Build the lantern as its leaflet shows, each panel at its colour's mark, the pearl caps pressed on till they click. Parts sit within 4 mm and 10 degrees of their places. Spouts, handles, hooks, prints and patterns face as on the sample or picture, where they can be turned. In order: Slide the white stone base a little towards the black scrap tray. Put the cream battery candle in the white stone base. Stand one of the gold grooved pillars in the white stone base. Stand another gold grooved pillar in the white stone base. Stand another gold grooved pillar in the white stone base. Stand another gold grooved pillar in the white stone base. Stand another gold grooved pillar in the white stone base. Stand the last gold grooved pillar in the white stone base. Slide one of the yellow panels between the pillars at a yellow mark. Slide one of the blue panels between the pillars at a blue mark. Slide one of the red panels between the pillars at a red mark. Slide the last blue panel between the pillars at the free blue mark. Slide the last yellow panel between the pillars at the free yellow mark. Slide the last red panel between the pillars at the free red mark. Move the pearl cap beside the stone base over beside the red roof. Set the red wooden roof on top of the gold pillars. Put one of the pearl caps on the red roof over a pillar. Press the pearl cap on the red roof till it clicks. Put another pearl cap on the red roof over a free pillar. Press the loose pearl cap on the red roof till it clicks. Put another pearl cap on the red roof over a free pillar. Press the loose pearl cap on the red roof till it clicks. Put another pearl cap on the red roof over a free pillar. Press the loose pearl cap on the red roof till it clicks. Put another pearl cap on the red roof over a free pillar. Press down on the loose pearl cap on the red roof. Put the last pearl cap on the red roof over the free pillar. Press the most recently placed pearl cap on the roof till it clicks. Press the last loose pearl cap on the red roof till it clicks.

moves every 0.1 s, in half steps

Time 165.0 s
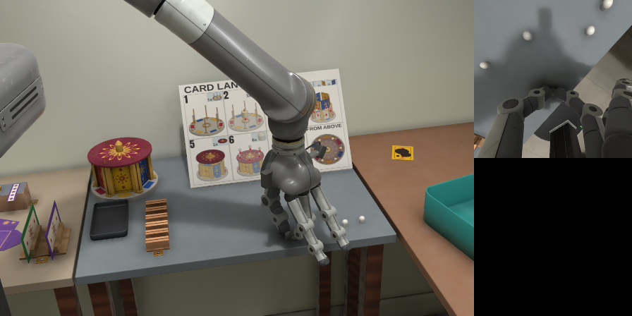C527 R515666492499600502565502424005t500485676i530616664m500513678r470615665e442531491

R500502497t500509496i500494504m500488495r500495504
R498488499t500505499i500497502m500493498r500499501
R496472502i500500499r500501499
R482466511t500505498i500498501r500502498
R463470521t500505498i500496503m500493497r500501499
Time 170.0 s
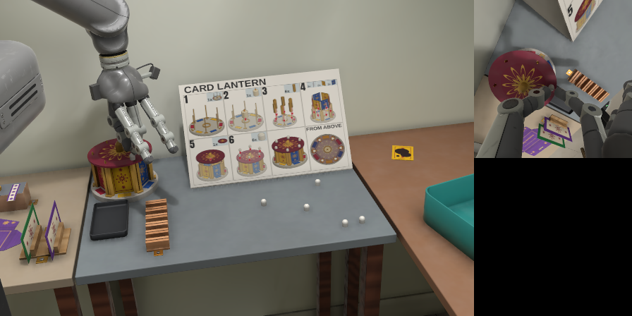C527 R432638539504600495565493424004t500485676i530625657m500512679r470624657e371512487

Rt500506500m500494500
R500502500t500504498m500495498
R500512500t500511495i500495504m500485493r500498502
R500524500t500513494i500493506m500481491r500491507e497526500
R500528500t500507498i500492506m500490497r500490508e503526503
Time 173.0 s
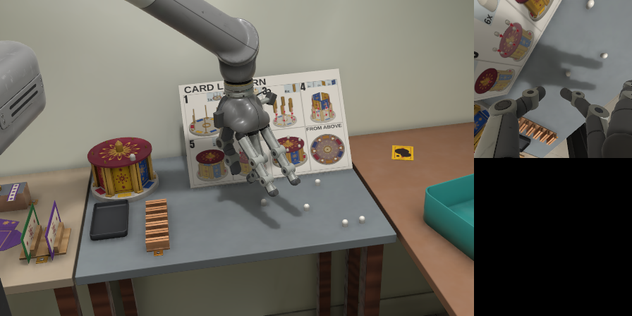C527 R495653527499600500566501425027t500474676i530625657m500524678r470624657e421523496

R568542471503502500500e563536489
R543532482e542530492
R518520492
R504506498
hold
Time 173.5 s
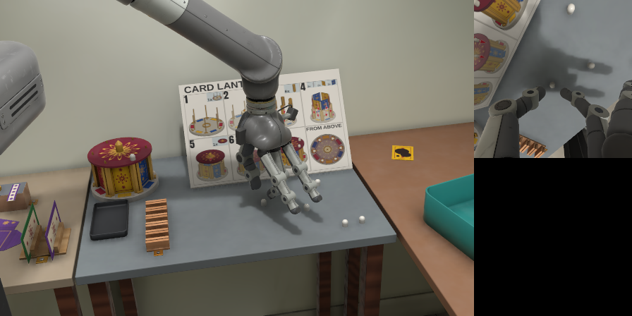C527 R504659523499600501565501424027t500474676i530625657m500524678r470624657e431530494

hold
R500514500m500498500
R500526503502500501500t500503499i500499501m500494498r500498502
R499530502t500501500i500499500m500499500r500500499
R500524500t500501500
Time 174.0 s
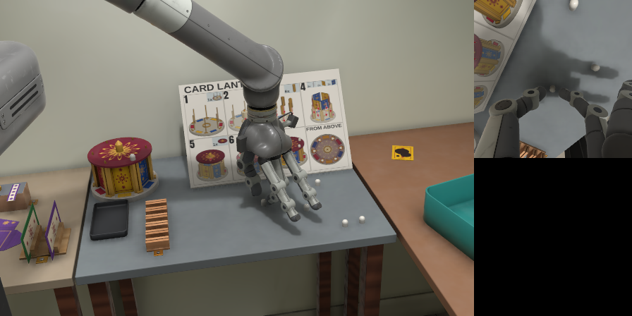C527 R503664524498600501565502424023t500475675i530623659m500521678r470623659e433533493

R500520500i500501499r500501499
R500514500i500503497r500503497
R500508500i500503497r500503497
Ri500505496r500504496
Rr500503497
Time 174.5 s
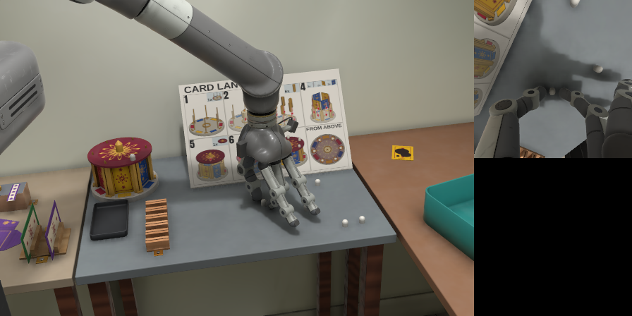C527 R504666524499600501565502424024t500475676i530621660m500522678r470620661e433535493

Ri500505496r500503497
Rt500504500m500497500r500504496
Rm500496500
Rt500504500
Rt500504500m500496500
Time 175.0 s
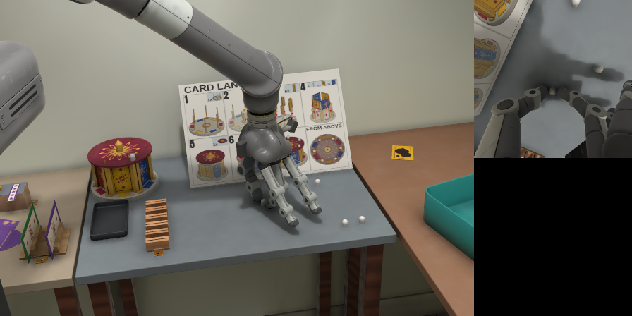C527 R503666524499600502565502424018t500478676i530625657m500519677r470619662e433535493

Rt500504500
Rt500504500m500497501
Rt500505500m500497501
Rt500505500m500496500
Rt500505500m500496500
Rt500502500m500499500
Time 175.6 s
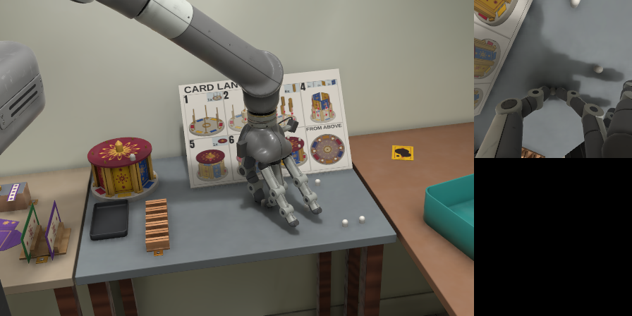C527 R503666524499600502565502424008t500483676i530625657m500515678r470619662e433535493

Rt500503499i500499501m500495498r500504496
Rt500506497i500495504m500490496r500501499
R501502498t500509496i500493506m500486494r500497503
R501486498i500493506r500494504
R496470502t500507497i500492506m500489496r500494504
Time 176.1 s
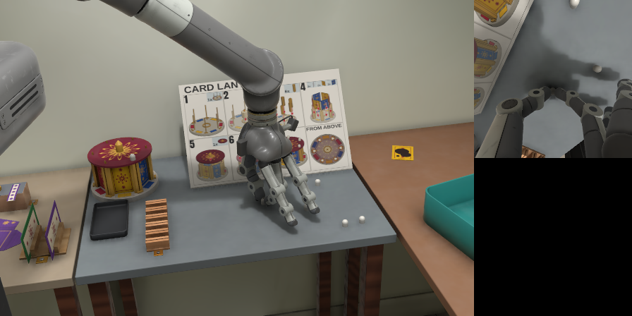C527 R504664524498600502565502424005t500484675i530618663m500513677r470614666e433534493

R477462511i500492506r500494504
R454464519498498499500i500492506r500492505
R428460533i500492505e429470515
R409458543
R397456548i500498501r500495502
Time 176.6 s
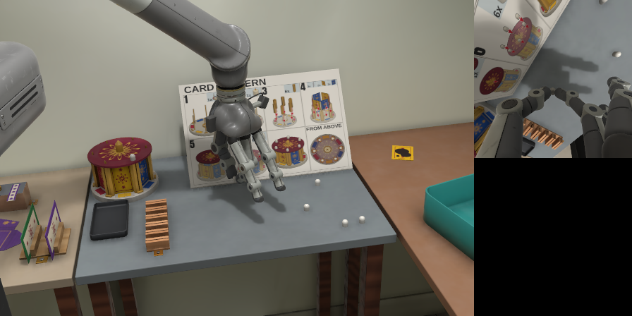C527 R486653532499600502566502425005t500484675i530606671m500513677r470605671e418525496

R393456550i500496502r500496502
R390458550497500500500i500496502r500496502
R391458548e413480493
R391460551i500496502r500497501
R393462550
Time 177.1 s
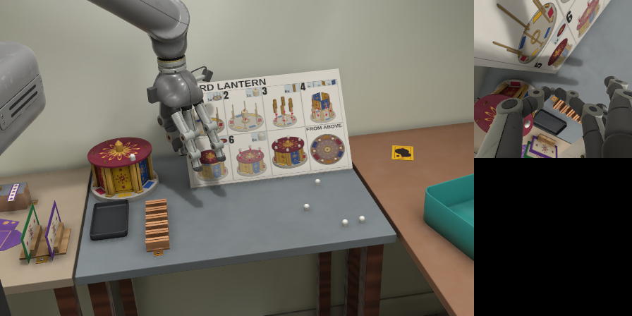C527 R456642545500600501566501424005t500484675i530601673m500513677r470599674e394517495

R400468545
R411476541
R434490530498500499500
R459500520
R482504508
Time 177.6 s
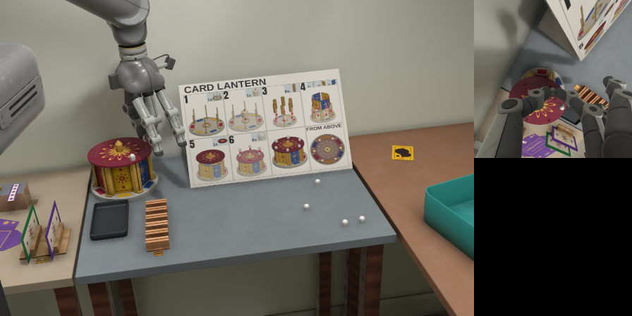C527 R437638554501600500565499424005t500484675i530600674m500513677r470598674e382515492

hold
hold
hold
R500506500
R498512499
R498514499
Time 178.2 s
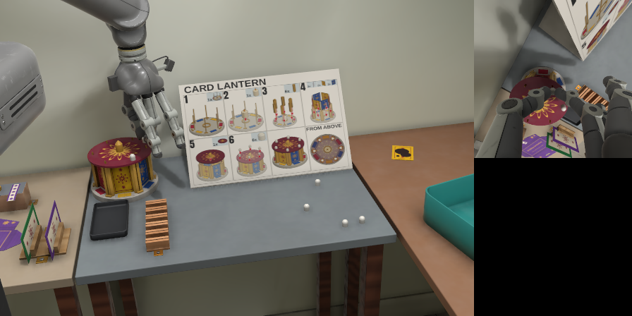C527 R437639554500600500565500424005t500484675i530600674m500513677r470598674e382516492

R499512502
R500512500
R500512500
hold
hold
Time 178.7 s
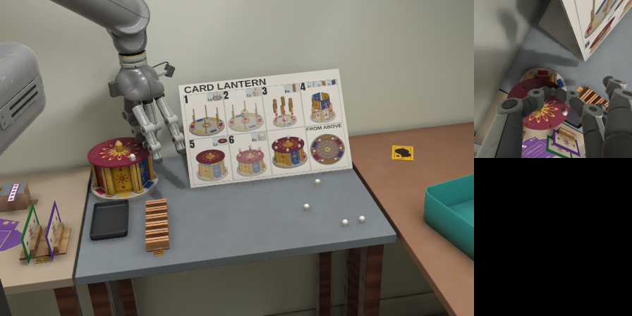C527 R437642554500600500565500424005t500484675i530600674m500513677r470598674e382518492

hold
Rt500503499m500495498
Rt500499500m500499500
Rt500498500m500501500
R500498500498500499500t500497500m500503500
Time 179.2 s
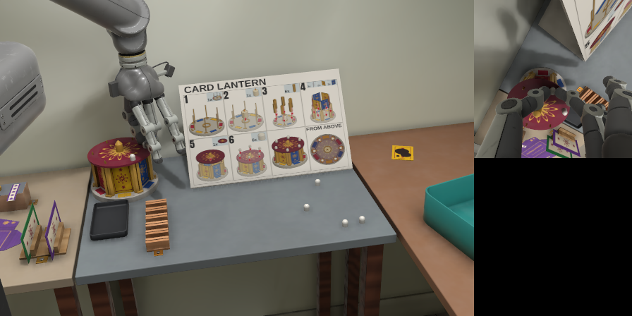C527 R437642554500600500565500424008t500483676i530600674m500514678r470598674e382518492

R500486500494500495500t500497500m500504500e487510497
R500474500491500492500
R499480502492500493500t500498500i500511494m500503500r500512494
Rt500498500i500516490r500516491
Ri500516489r500516490
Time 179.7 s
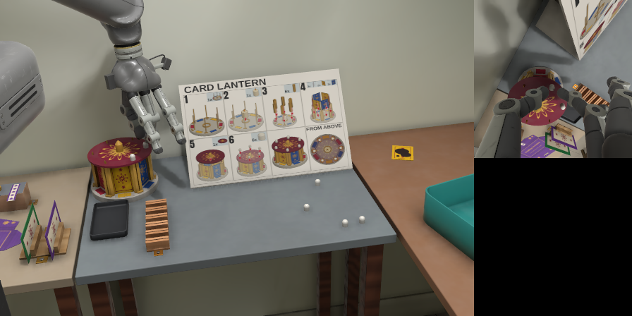C527 R437638554505600495565493425016t500480676i530609669m500519678r470608670e380519491

Ri500513490m500501500r500515489
Rt500504500i500511491m500497500r500512490
Rm500496500
Rt500505500m500496500
Rt500505500m500496500
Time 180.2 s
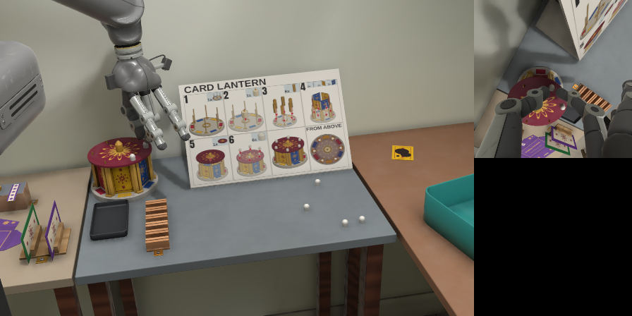C527 R437639554505600495565493425010t500482676i530624657m500516678r470624657e380519491

Rt500505500m500496500
Rt500505500m500496500
Rt500505500m500496500
Rt500505500m500496500
Rm500496500
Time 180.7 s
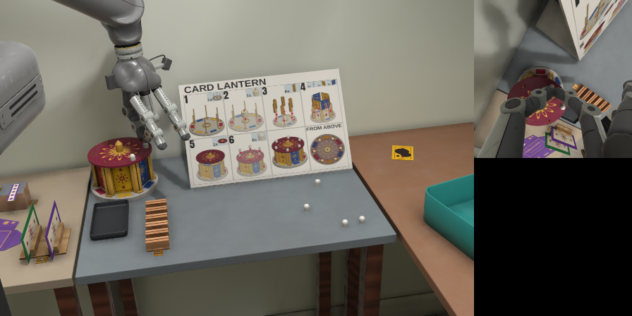C527 R437639554505600495565493425000t500489676i530624657m500511678r470624657e380519491

R500512500t500503499i500500501m500496498r500500501
R500524500t500505498i500493506m500492497r500496504
R500530500t500503499m500495498r500493506
R501530498t500504498i500494505m500492497
R501530496499500502500t500503499i500501499r500499501
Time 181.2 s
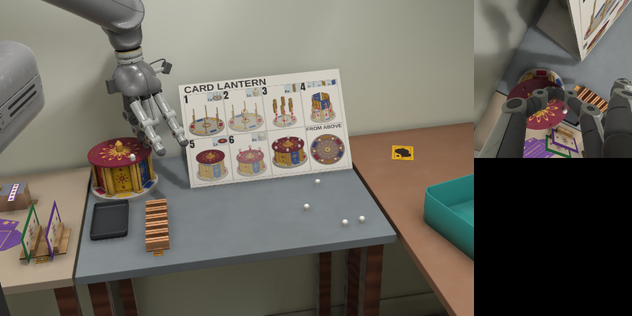C527 R436641555505600495565493425000t500492675i530615666m500510677r470615665e381522492

R501528496i500505496r500504497
hold
hold
R501502496t500501500i500505496m500493498r500502498
R501482496t500495501i500505496m500500499r500503497
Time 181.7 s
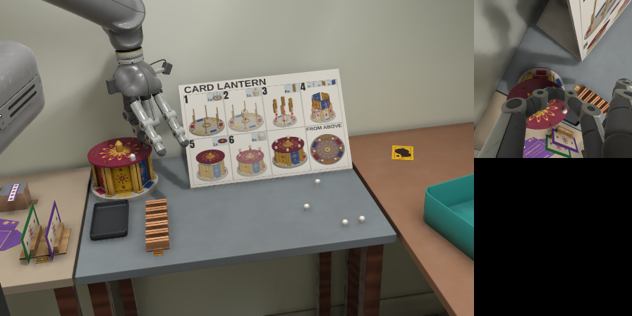C527 R436641554504600495565493425000t500492675i530618663m500510677r470619662e381521492

R501482498t500489501i500505496m500507500r500505496
R501488498t500487501i500505495m500511501r500505496
Rt500490501
Ri500504496r500505496
R504496498t500496500i500503497m500504500
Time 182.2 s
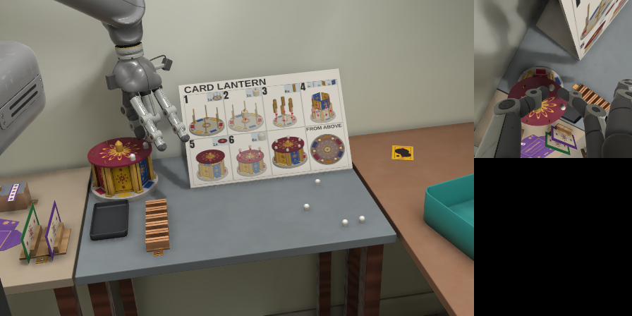C527 R437639554504600495565493425017t500479676i530620661m500519678r470622659e381519492

R525486493t500495500i500503497m500505500
R549474487r500503497
R575464481500502500500i500503497
R595456474502504501500i500503497e545468510
R606454470502506501500t500499500i500506495e555468511
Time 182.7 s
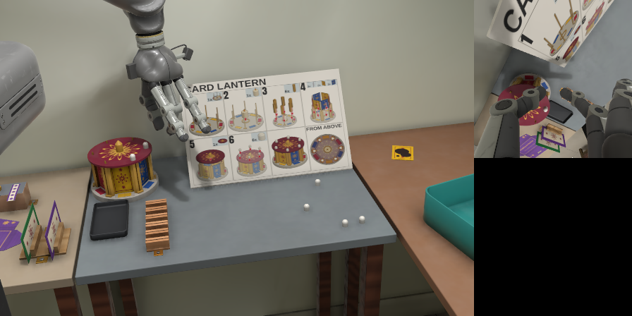C527 R452631550504600495564494424026t500474676i530618663m500524678r470622659e388513494

R610458466502506501500e562476511
R612472460502508501500i500508493e569480510
R610490453502510501500i500503497e574492509
R609508449503510503500e577502506
R607524445503510503500
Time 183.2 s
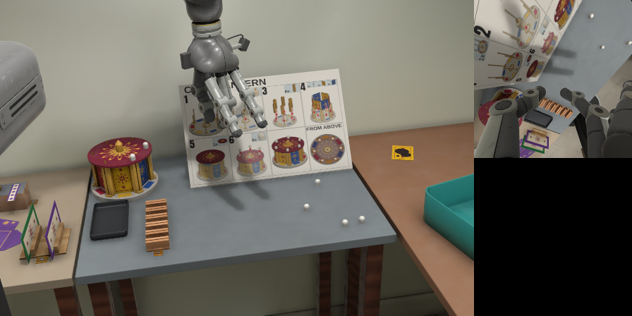C527 R483626538502600497558497419027t500474676i530624657m500524678r470622659e407509496

R601536442502510501500
R597542441503508500500
R595548440503508500500
R594550439503508500500
R595550440503506500500e581542486
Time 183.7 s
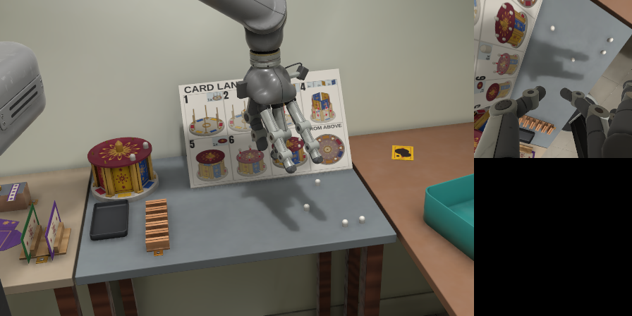C527 R510638522500600499551499414027t500474676i530624657m500524678r470622659e431516495

R594552439503506500500
R592552440503508500500
R591552442503508500500
R586552445503508500500
R576550450503506500500
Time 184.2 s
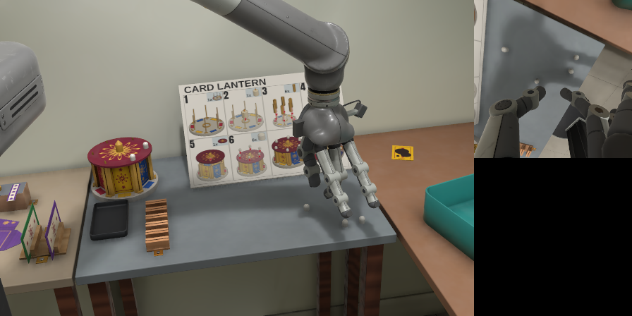C527 R535652506499600500546501411027t500474676i530624657m500524678r470622659e455530486

R556542464503504500500
R535532478501504498500
R516518490
hold
hold
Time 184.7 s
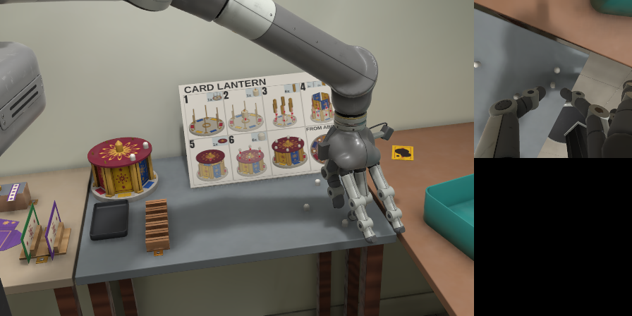C527 R544659500499600501543502410027t500474676i530624657m500524678r470622659e464537479

R500498500
hold
hold
R502512501t500502499m500497499r500502498
R502526501t500505499i500496504m500492498r500499500
